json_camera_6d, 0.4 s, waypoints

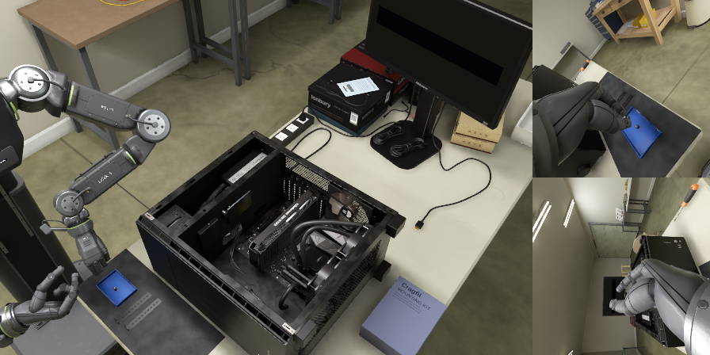R -380 187 876, 43 -90 8, 90 43 8, 8, tips 12 25 105, 13 54 106, 5 37 62, -8 34 55, -18 33 50. L -459 249 1239, 1 69 73, -55 -60 58, 0, tips 13 -31 105, 14 -48 106, 5 -37 59, -8 -34 53, -18 -33 48. Base. Camera 1169, -2 -68 -73
{"right": {"position": [-0.380, 0.187, 0.876], "rotation": [0.102, -0.034, -0.994, 0.898, 0.434, 0.077], "gripper": 0.008, "thumb": [0.012, 0.025, 0.105], "index": [0.013, 0.054, 0.106], "middle": [0.005, 0.037, 0.062], "ring": [-0.008, 0.034, 0.055], "little": [-0.018, 0.033, 0.050]}, "left": {"position": [-0.459, 0.249, 1.239], "rotation": [-0.837, 0.406, -0.368, -0.547, -0.603, 0.580], "gripper": 0.000, "thumb": [0.013, -0.031, 0.105], "index": [0.014, -0.048, 0.106], "middle": [0.005, -0.037, 0.059], "ring": [-0.008, -0.034, 0.053], "little": [-0.018, -0.033, 0.048]}, "base": [0.000, 0.000, 0.000]}

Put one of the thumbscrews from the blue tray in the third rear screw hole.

{"right": {"position": [-0.377, 0.182, 0.882], "rotation": [0.102, -0.034, -0.994, 0.898, 0.433, 0.078], "gripper": 0.008, "thumb": [0.012, 0.025, 0.105], "index": [0.012, 0.054, 0.106], "middle": [0.005, 0.037, 0.062], "ring": [-0.008, 0.034, 0.056], "little": [-0.018, 0.033, 0.049]}, "left": {"position": [-0.493, 0.260, 1.168], "rotation": [-0.929, 0.013, -0.369, -0.285, -0.660, 0.695], "gripper": 0.000, "thumb": [0.014, -0.035, 0.104], "index": [0.014, -0.045, 0.105], "middle": [0.005, -0.037, 0.060], "ring": [-0.009, -0.035, 0.052], "little": [-0.018, -0.033, 0.048]}, "base": [0.000, 0.000, 0.000]}
